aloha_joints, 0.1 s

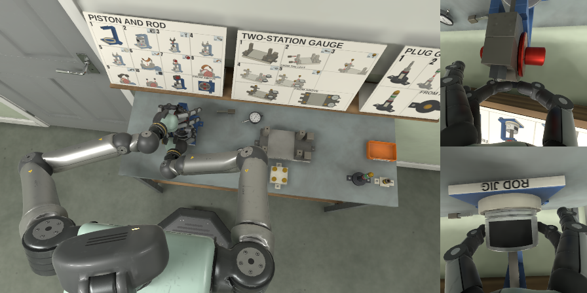R joints 64 5 -121 87 -5 -82 36, 562 59 56, 87 0 -50, 0 100 0, 77, tips 0 -52 145, 23 78 145, 0 43 145, -23 77 145. L joints 46 42 -73 120 -12 -63 -7, 595 56 222, 80 -25 -55, 26 96 -6, 7, tips 0 15 130, 23 -84 142, 0 -10 131, -23 -84 142. Torso joints 849. Base. Camera 156 -157 1307, 27 3 -96, 12 -99 0
[0.806, 0.740, -1.266, 2.102, -0.202, -1.096, -0.127, 0.05, 0.000, 0.015, 0.130, 0.023, -0.084, 0.142, 0.000, -0.010, 0.131, -0.023, -0.084, 0.142, 1.115, 0.080, -2.120, 1.525, -0.081, -1.429, 0.626, 0.61, 0.000, -0.052, 0.145, 0.023, 0.078, 0.145, 0.000, 0.043, 0.145, -0.023, 0.077, 0.145, 0.849, 0.000, 0.000, 0.000]

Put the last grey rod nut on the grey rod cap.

[0.808, 0.741, -1.276, 2.099, -0.187, -1.095, -0.136, 0.00, 0.000, 0.011, 0.128, 0.023, -0.084, 0.142, 0.000, -0.003, 0.126, -0.023, -0.084, 0.142, 1.116, 0.080, -2.120, 1.528, -0.081, -1.431, 0.626, 0.49, 0.000, -0.038, 0.144, 0.023, 0.078, 0.145, 0.000, 0.023, 0.142, -0.023, 0.078, 0.145, 0.850, 0.000, 0.000, 0.000]
